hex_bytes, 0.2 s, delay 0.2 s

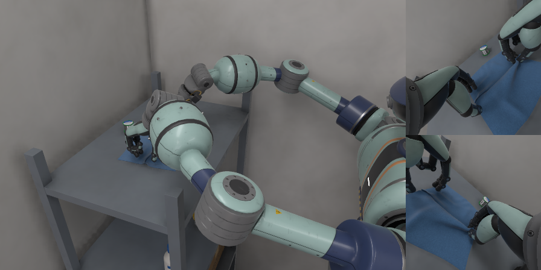R -109 517 864, -2 100 -2, -99 -1 15, 0, tips 17 44 121, 24 56 125, 6 54 124, -10 43 56. L -161 501 713, 1 100 1, 85 0 -52, 40, tips 15 -19 124, 24 -74 126, 7 -74 125, -10 -40 66. Camera 911, 0 52 85, 100 0 0

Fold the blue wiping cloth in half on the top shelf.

800800800800800800FFF80080080080080080080080080080080080083380982F82780981EB448017E780080082680080081A800800800800
